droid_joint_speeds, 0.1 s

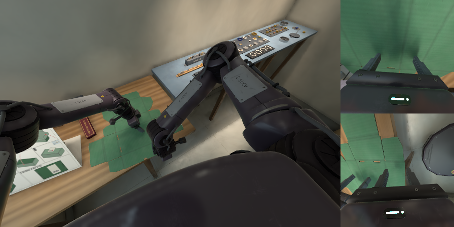R joints 87 19 -128 119 -59 -40 97, 350 -81 47, 33 -1 -94, -94 0 -33, 50. L joints 86 4 -127 62 -40 19 68, 544 -21 30, -1 -26 -97, 100 0 -1, 92. Torso joints 796. Base. Camera 122 -29 695, 52 -23 -82, -41 -91 0

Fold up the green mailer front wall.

[-0.37, 0.09, 0.04, -0.29, 0.19, -0.19, -0.41, 0.55, -0.35, 0.02, 0.32, -0.33, -0.25, -0.15, -0.42, 0.16, 0.013, 0.000, 0.000, 0.00]
